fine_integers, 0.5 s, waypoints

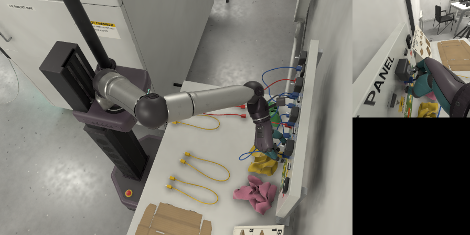R 733 -76 309, 72 -6 -69, -16 -98 -9, 19, tips 15 23 124, 15 71 125, 6 43 73, -10 40 64, -22 39 59. Base. Camera 635 -531 1276, -27 45 -85, 94 30 -14
73320,-7593,30920,-28550,2849,-12348,1881,1480,2329,12395,1529,7123,12545,583,4296,7349,-1008,4035,6440,-2158,3930,5921,0,0,0

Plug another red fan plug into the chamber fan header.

66851,-5225,34248,-28567,3066,-12399,1905,1426,2320,12403,1523,7140,12524,621,4316,7318,-1008,4038,6542,-2146,3952,5959,14,10,9
